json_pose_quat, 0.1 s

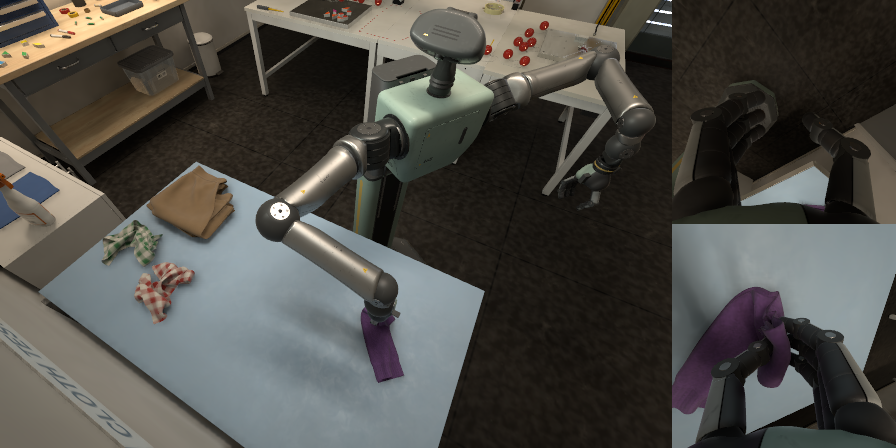R 378 -343 863, -18 28 -94, -47 82 34, 7, tips 0 -16 145, 23 2 146, 0 8 148, -23 2 146. L 406 420 995, 0 0 -100, 97 -23 0, 43, tips 0 31 145, 23 -30 146, 0 -30 147, -23 -30 147. Base. Camera 649 -659 1824, -53 29 -80, 48 88 0
{"right": {"position": [0.378, -0.343, 0.863], "rotation": [0.053, 0.253, -0.952, -0.162], "gripper": 0.007, "thumb": [0.000, -0.016, 0.145], "index": [0.023, 0.002, 0.146], "middle": [0.000, 0.008, 0.148], "ring": [-0.023, 0.002, 0.146]}, "left": {"position": [0.406, 0.420, 0.995], "rotation": [0.001, 0.784, 0.621, 0.001], "gripper": 0.043, "thumb": [0.000, 0.031, 0.145], "index": [0.023, -0.030, 0.146], "middle": [0.000, -0.030, 0.147], "ring": [-0.023, -0.030, 0.147]}, "base": [0.000, 0.000, 0.000]}

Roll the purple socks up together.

{"right": {"position": [0.383, -0.349, 0.863], "rotation": [0.073, 0.306, -0.931, -0.188], "gripper": 0.000, "thumb": [0.000, -0.006, 0.141], "index": [0.023, -0.002, 0.144], "middle": [0.000, -0.001, 0.144], "ring": [-0.023, -0.001, 0.144]}, "left": {"position": [0.406, 0.420, 0.994], "gripper": 0.044, "middle": [0.000, -0.030, 0.146], "ring": [-0.023, -0.029, 0.146]}}
